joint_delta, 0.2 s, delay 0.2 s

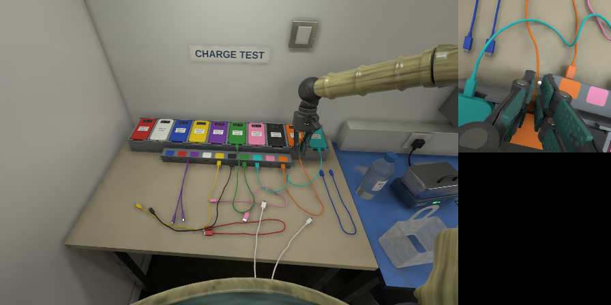R joints 123 50 32 97 -59 -69 41, 699 -415 887, -25 6 -97, 27 96 -1, 11. Torso joints 643. Base. Camera 130 -17 1495, 70 -14 -70, -19 -98 0

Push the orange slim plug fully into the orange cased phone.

R488497510481502494492489 T499 B500500500
